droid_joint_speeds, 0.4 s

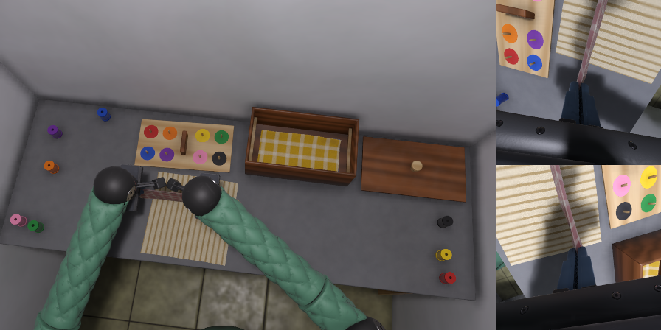R joints 19 17 -44 110 16 -103 -35, 633 -16 151, 21 -2 -98, 97 -12 21, 2. L joints 8 17 -20 112 16 -101 -72, 658 178 150, 21 -2 -98, -97 12 -21, 2. Torso joints 938. Camera 363 -103 1288, 30 -1 -95, -2 -100 1

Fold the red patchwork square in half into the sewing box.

[-0.10, 0.31, 0.18, 0.16, 0.15, 0.10, -0.12, 1.00, 0.08, -0.22, -0.24, -0.07, -0.21, -0.01, 0.15, 0.95, 0.000]
